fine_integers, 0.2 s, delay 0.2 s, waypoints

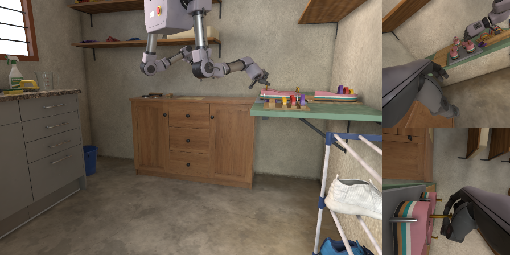R 566 -213 973, 87 -15 -48, 33 89 31, 0, tips 15 35 108, 21 53 110, 5 44 67, -12 42 59, -27 39 54. L 399 192 1004, 10 -26 -96, -80 55 -23, 74, tips 15 -2 125, 25 -91 126, 5 -91 125, -11 -40 66, -27 -38 59. Base. Camera -699 -1281 1049, 53 82 -22, 84 -55 0
56596,-21263,97265,5488,19963,1141,0,1544,3524,10807,2142,5334,10972,500,4390,6672,-1160,4185,5945,-2745,3905,5386,39855,19223,100353,14068,-27378,4351,7393,1507,-204,12464,2451,-9089,12550,500,-9105,12542,-1129,-3979,6561,-2705,-3763,5916,0,0,0

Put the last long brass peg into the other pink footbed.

56604,-21269,96802,5491,19965,1142,48,1632,3783,10734,2140,5107,10852,500,4399,6625,-1176,4192,5897,-2772,3909,5350,39888,19306,100381,14098,-27375,4354,7516,1755,-357,12464,2450,-9297,12500,500,-9120,12543,-1137,-3977,6569,-2709,-3762,5923,7,-13,-1
